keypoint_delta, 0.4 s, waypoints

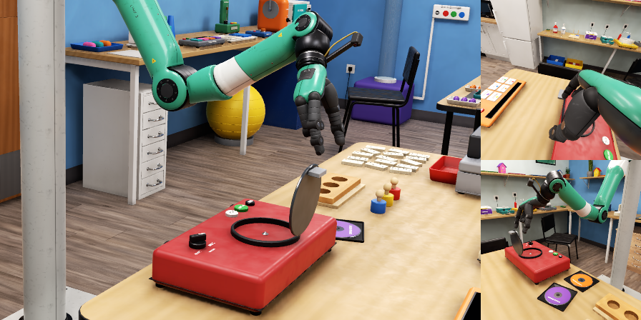R 202 349 1455, 36 91 -22, -51 -1 -86, 54, tips 21 7 153, 21 110 154, 9 54 90. Camera 626, 2 26 96, 100 -6 0

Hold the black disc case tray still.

R541568634518494495489495478t500490500i500509501m500500503
